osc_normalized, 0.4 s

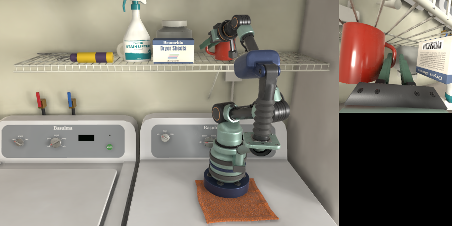R 103 -168 512, 47 -78 -42, 85 53 -2, 20. Camera 83 966 649, 14 -93 -35, -99 -14 -1

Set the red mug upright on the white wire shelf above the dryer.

[-0.008, 0.012, 0.002, 0.000, 0.000, 0.000, 0.37]
